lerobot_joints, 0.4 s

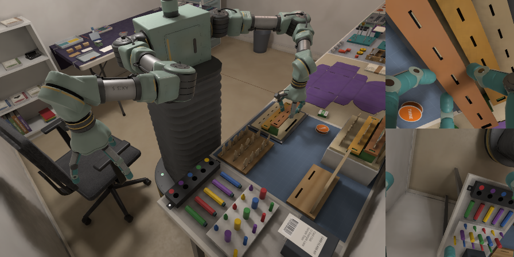R joints 93 -8 71 99 30 139 -55, 429 -454 308, 0 0 -100, 0 100 0, 142, tips 0 -82 147, 71 41 147, -71 41 147. L joints 79 64 -96 111 -126 93 -147, 421 350 80, -3 -1 -100, -97 -22 4, 40, tips 0 32 147, 19 -17 144, -20 -17 145. Torso joints 400. Base. Camera 900 -418 781, -65 34 -68, 53 84 -9
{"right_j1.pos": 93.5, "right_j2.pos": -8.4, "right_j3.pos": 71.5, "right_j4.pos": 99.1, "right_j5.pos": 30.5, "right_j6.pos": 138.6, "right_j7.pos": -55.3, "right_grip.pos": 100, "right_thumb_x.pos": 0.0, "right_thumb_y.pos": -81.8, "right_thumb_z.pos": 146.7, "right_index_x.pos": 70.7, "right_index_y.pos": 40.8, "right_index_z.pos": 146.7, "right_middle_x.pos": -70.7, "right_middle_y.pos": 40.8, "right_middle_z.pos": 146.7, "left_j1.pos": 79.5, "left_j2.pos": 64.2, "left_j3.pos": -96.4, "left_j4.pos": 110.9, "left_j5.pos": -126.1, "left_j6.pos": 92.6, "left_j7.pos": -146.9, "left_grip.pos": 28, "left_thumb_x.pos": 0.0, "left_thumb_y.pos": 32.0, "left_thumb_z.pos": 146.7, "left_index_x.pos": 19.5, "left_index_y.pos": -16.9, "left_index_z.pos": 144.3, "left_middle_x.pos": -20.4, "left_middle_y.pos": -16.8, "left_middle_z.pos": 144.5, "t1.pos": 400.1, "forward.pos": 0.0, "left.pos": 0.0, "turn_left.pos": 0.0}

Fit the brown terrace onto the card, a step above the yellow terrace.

{"right_j1.pos": 93.5, "right_j2.pos": -8.4, "right_j3.pos": 71.5, "right_j4.pos": 99.1, "right_j5.pos": 30.5, "right_j6.pos": 138.6, "right_j7.pos": -55.3, "right_grip.pos": 100, "right_thumb_x.pos": 0.0, "right_thumb_y.pos": -81.8, "right_thumb_z.pos": 146.7, "right_index_x.pos": 70.7, "right_index_y.pos": 40.8, "right_index_z.pos": 146.8, "right_middle_x.pos": -70.7, "right_middle_y.pos": 40.8, "right_middle_z.pos": 146.8, "left_j1.pos": 78.4, "left_j2.pos": 64.0, "left_j3.pos": -96.6, "left_j4.pos": 110.4, "left_j5.pos": -126.3, "left_j6.pos": 91.5, "left_j7.pos": -146.7, "left_grip.pos": 18, "left_thumb_x.pos": 0.0, "left_thumb_y.pos": 18.7, "left_thumb_z.pos": 142.6, "left_index_x.pos": 15.7, "left_index_y.pos": -9.1, "left_index_z.pos": 142.2, "left_middle_x.pos": -16.4, "left_middle_y.pos": -8.9, "left_middle_z.pos": 142.2, "t1.pos": 400.1, "forward.pos": 0.0, "left.pos": 0.0, "turn_left.pos": 0.0}
